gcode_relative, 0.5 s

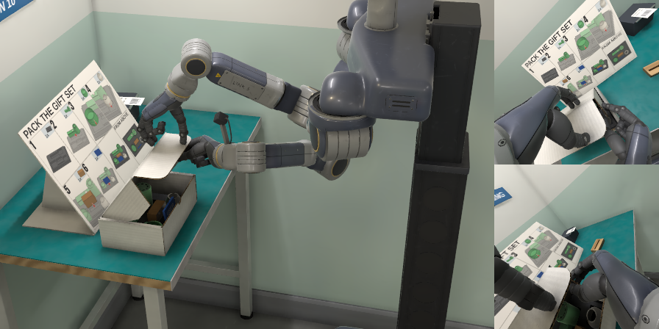R 509 -20 135, 93 16 -34, 13 -99 -10, 1, tips 15 37 125, 24 53 126, 7 53 126, -10 43 56, -22 42 51. L 506 29 210, -11 0 -99, -99 2 11, 60, tips 15 -9 124, 24 -84 125, 6 -84 125, -10 -40 66, -21 -39 60. Base. Camera -47 1458 1057, 21 -83 -52, -97 -23 -3

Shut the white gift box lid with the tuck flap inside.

T1 G91 G1 X-24.1 Y-4.1 Z8.8 A0.0 B0.0 C0.0 S22.2
T1 M100 (thumb) 0.3 -8.2 0.2
T1 M100 (index) -0.1 13.7 0.0
T1 M100 (middle) -0.4 14.6 -0.3
T1 M100 (ring) 0.2 -0.5 4.3
T1 M100 (little) 0.1 -2.1 3.7
T2 G91 G1 X-2.3 Y0.1 Z-5.8 A0.1 B-3.0 C0.0 S59.9
